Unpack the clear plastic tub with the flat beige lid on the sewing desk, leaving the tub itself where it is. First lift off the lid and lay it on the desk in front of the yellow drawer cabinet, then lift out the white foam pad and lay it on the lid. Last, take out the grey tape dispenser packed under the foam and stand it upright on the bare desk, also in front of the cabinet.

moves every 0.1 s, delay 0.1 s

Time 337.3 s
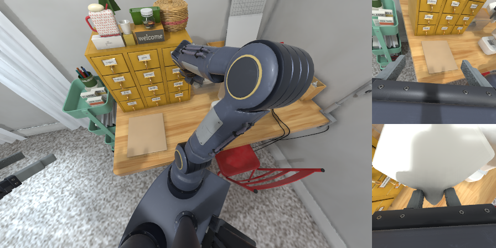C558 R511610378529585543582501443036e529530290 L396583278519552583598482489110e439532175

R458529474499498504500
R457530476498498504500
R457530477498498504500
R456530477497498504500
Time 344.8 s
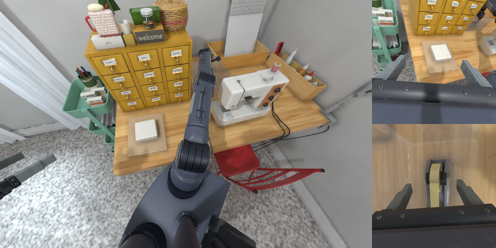C558 R544658462526592529532520407088e521596368 L396583277519552583598482489110e439532175

R500502499
R501507498500500499500
R501513498500500498500
R501517499499500497500
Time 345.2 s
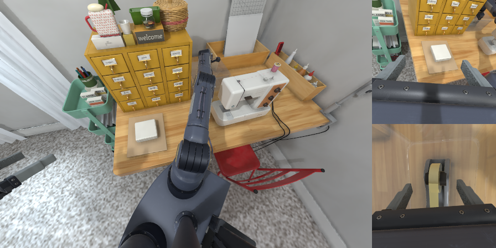C558 R545662462528592529533519407088e520597368 L396583277519552583598482489110e439532175

R500520499499500497500
R499520499499500497500
R500515499499500497500
R500511499
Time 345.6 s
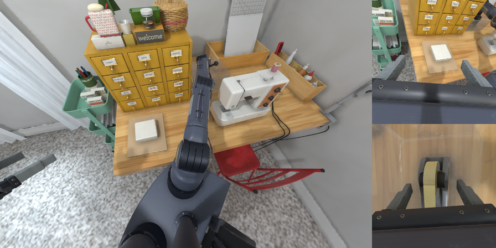C558 R544669462531591527533516407088e519602369 L396583277519552583598482489110e439532175

hold
hold
R501499498
R501499498500500500460
